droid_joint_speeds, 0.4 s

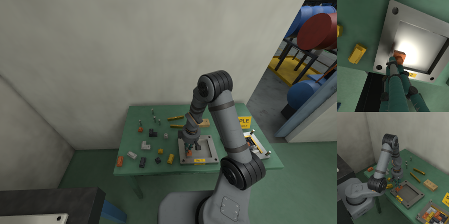R joints 33 -57 41 132 -2 9 -39, 448 25 911, 0 0 -100, 86 -50 0, 14. Torso joints 860. Base. Camera 21 165 1696, 70 -3 -72, -4 -100 0

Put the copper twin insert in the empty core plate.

[0.00, 0.01, 0.12, -0.01, 0.03, -0.14, 0.02, 0.95, 0.000, 0.000, 0.000, 0.000]
